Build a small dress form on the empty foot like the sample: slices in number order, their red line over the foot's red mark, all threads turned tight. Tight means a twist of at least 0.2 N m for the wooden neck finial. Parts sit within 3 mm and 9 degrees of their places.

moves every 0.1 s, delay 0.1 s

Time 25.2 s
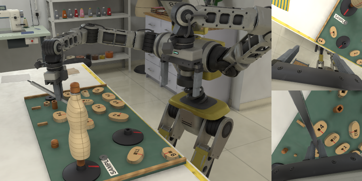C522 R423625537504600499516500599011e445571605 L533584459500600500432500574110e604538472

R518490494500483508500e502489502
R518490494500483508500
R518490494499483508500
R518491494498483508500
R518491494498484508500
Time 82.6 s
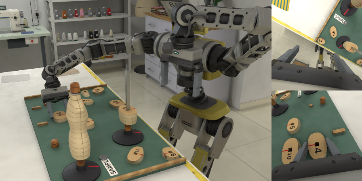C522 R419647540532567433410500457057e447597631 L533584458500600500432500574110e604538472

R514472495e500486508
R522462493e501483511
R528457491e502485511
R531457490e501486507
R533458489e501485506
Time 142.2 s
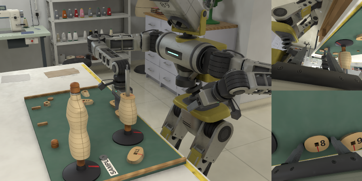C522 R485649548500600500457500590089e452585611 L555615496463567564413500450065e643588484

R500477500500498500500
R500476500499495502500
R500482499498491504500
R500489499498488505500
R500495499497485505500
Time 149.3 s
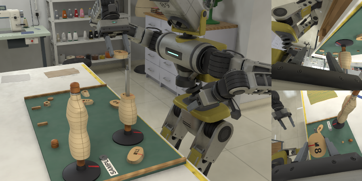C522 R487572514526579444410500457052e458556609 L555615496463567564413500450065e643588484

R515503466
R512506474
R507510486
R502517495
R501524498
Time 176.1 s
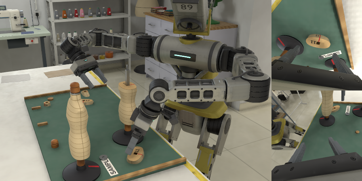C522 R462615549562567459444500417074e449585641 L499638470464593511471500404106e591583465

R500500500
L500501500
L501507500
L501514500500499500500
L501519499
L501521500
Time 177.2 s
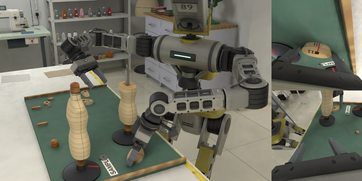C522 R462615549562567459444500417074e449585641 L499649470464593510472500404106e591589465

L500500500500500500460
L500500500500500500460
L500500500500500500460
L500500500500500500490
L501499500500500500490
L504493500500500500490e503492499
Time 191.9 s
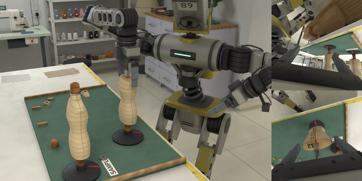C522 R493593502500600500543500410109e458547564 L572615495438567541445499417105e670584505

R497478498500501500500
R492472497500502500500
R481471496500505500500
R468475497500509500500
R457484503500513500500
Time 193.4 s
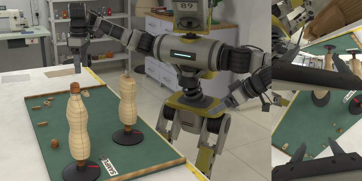C522 R447592528500600499483499402071e443555598 L572615495438567541445499416105e670584505

R481528543500516500493
R483529543500515500500
R485529544501515500496
R486528545501516500500
R488528545500516501500
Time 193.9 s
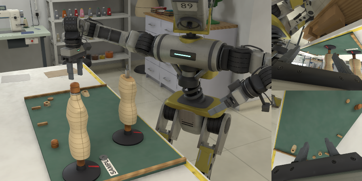C522 R437608552500600500455500411052e441570622 L572615495438567541445499417105e670584505

R490528546500516501500
R493528547501515500500
R495528547501515500500
R497527547500516500500e529536533
R501526548500516500500e534530533
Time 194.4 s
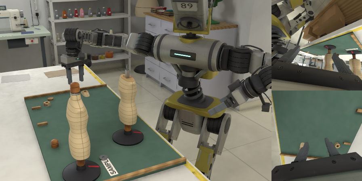C522 R431623578500600500430500429052e451588644 L572615495438567541445500417105e670584505

R504525548500515500500e539517534
R507522548501515500500e541504533
R509518544501514500500e540495529
R508513533500510500500e532491521
R506508521500506500500e521489513
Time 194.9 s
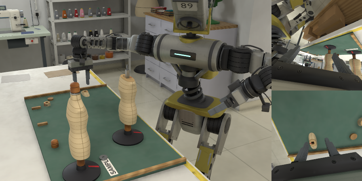C522 R433636603500600500412500452052e472596662 L572615495438567541445500417105e670584505

R503504510
R501501502500501500500
hold
hold
R500507500
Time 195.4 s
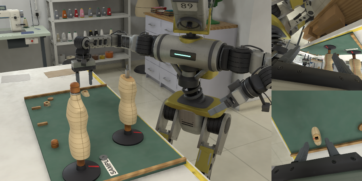C522 R435638609500600500410499457052e478593666 L572615495438567541445499417105e670584505

R500515500
R500520500
R500521500
R500518500e501502500
R500512500e500503499
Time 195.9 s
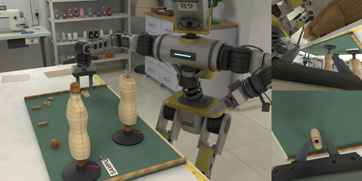C522 R435645609500600500410500457052e478593667 L572615495438567541445499417105e670584505

R500506499
hold
hold
R500499500500500500496
hold
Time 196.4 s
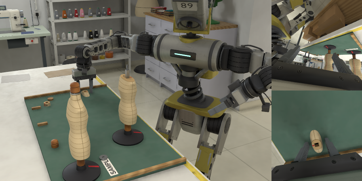C522 R435650609500600500410499457052e478593667 L572615495438567541445499417105e670584505

R500500500500500500496
hold
R500500501500500500496
hold
R500500500500500500496
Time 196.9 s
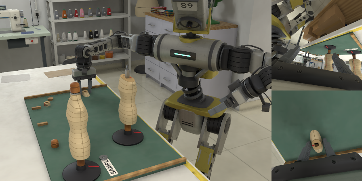C522 R435649609500600500410499457039e479593667 L572615495438567541445499417105e670584505

hold
R500500500500500500496
hold
R500500500500500500496
hold
R499500499
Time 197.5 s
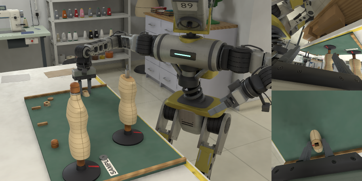C522 R435649609500600500410499457033e479593667 L572615495438567541445499417105e670584505

R496496494
R491491488
R485484478
R481477468e465495479
R482472462e461495472
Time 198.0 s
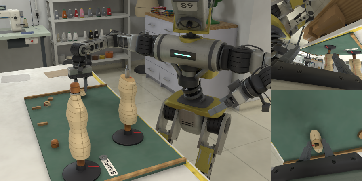C522 R430644602500600500410500457033e472592663 L572615495438567541445499417105e670584505

R487471458
R492470457500500500500
R497470456
R502470455
R506470456
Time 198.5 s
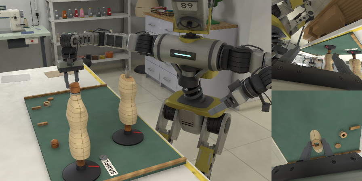C522 R426628578500600500410500457033e453586646 L572615495438567541445499417105e670584505

R510470457
R513471457
R517472458
R520472459
R522471460e491478462
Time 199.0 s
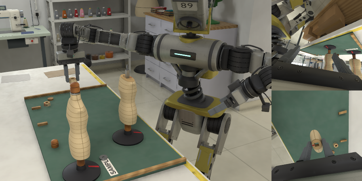C522 R433612555500600500410500457033e441577626 L572615495438567541445499416105e670584505

R524472461
R527472463
R530473465
R532474467
R535474468e507475466
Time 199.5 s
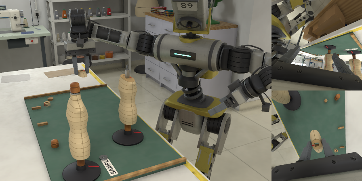C522 R448596534500600500410500457033e439566604 L572615495438567541445499416105e670584505

R537474470e512469468
R539475473e516467471
R541476476e518469473
R542476479e519474473
R542477483
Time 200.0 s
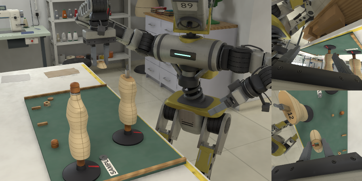C522 R470582520500600500410500457033e446550586 L572615495438567541445499417105e670584505

R540480486
R531486491
R520491495
R510495498
R503499500
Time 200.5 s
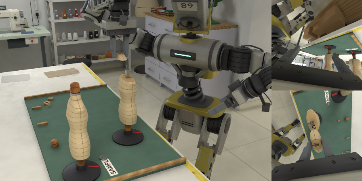C522 R487574515500600500410500457033e455541576 L572615495438567541445499417105e670584505

hold
hold
hold
hold
R503500492
R508501483500501500500
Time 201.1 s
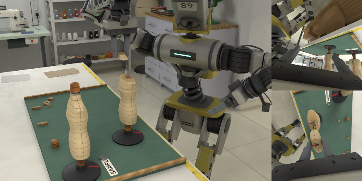C522 R487574514500600500410500457033e455541575 L572615495438567541445499417105e670584505

R512503474
R513504471
R510506478
R506508488
R502512496
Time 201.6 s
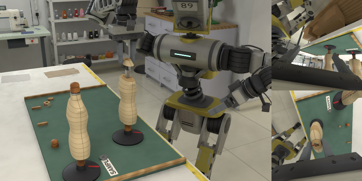C522 R493576502500600500409500458033e462541564 L572615495438567541445499416105e670584505

R500518499e496504501
R500523499
R500524500
R500519500
R500512500
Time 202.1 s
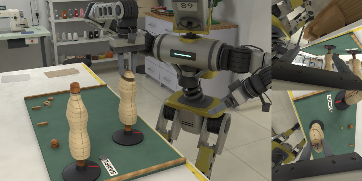C522 R493587502500600500409500458033e460544564 L572615495438567541445499417105e670584505

R500505500
hold
hold
R500501500500500500517
hold
hold
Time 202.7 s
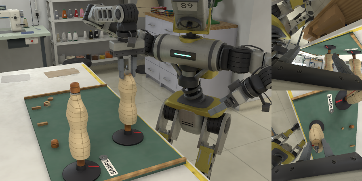C522 R493589501500600500409500458034e459545564 L572615495438567541445499417105e670584505

hold
R500496500
R500491500
R500483500
R499473501500501500500
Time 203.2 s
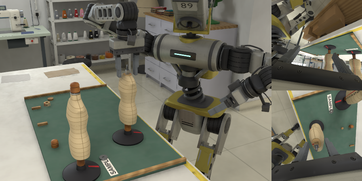C522 R493586502500600500409500458050e459545564 L572615495438567541445499417105e670584505

R496469503500504500500
R491471507500509500500
R485479512500513500500
R478490516500516500500
R475500518500518500500e488499523
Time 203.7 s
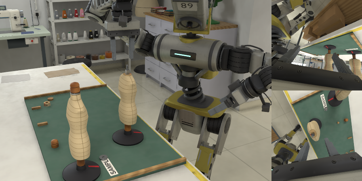C522 R488573505500600500404500472050e461540567 L572615495438567541445499417105e670584505

R474507519500518500500e487501525
R474511519500518500497
R474513519501519500500
R475514519501519500500
R476515518500518501500
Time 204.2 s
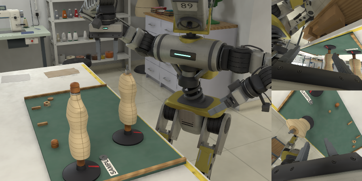C522 R474578515501600500400501507047e453542580 L572615495438567541445500417105e670584505

R476516518500518501500
R476516518500518500500
R476516518500518500497
R477517517500518500500
R477518517500518500500
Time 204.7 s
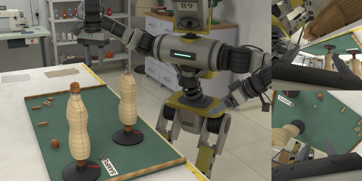C522 R460586525500600500409500541044e446548593 L572615495438567541445499417105e670584505

R477517518500519500500e494510521
R477517518500519500500e496509521
R477518518500518500500
R477518517501518500500
R477518517501518500500
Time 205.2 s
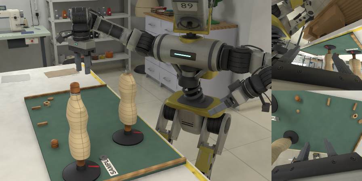C522 R447596535500600500429501570044e443555604 L572615495438567541445500417105e670584505

R477518518500518501497
R478519518500518501500
R478518518500518500500
R478518517500519500500
R478519517500519500500
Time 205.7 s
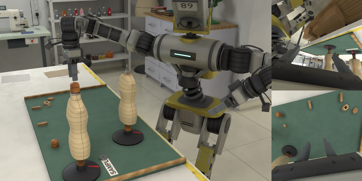C522 R435606544500600500457500590041e441563614 L572615495438567541445499417105e670584505

R478519518500518500500
R477518518500518500500
R478518518500518501500
R478518517500518501500
R478519517500518500500
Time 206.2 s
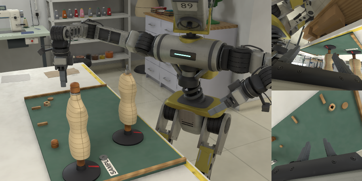C522 R422617554500600500491500600041e441570622 L572615495438567541445499417105e670584505

R478519518500518500500e502505508
R478518518500518500500e502506508
R478517517500518500500e502509508
R478519518501519500500
R478518518500519501500
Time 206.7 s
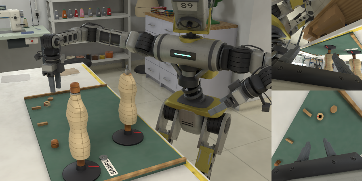C522 R410627563501600500526500596041e442575627 L572615495438567541445499417105e670584505

R478518518500518501500
R479517518500517500500
R479516517500517500500
R482513514500515500500
R488508510500510501500
